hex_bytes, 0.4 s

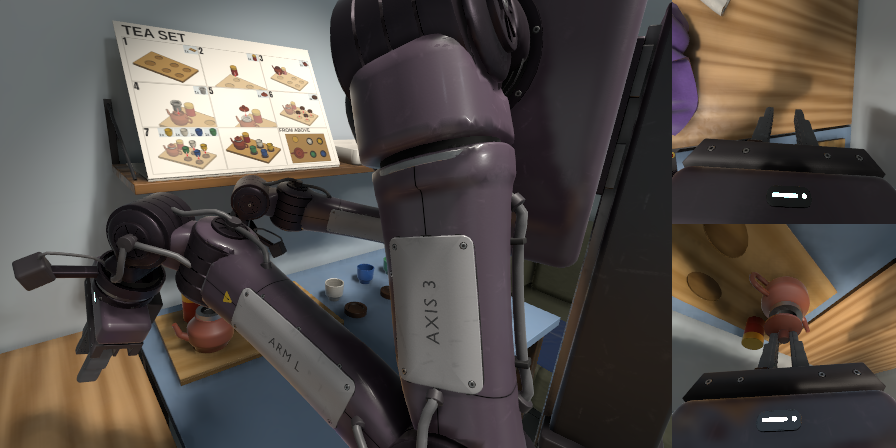R -230 357 663, -41 91 6, -13 1 -99, 16. L -290 312 382, -51 86 7, -50 -36 79, 30. Base. Camera 502, 1 31 95, 100 -5 0

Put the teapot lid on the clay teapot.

7C3839879800800800E97800800800800800800BB3800800800
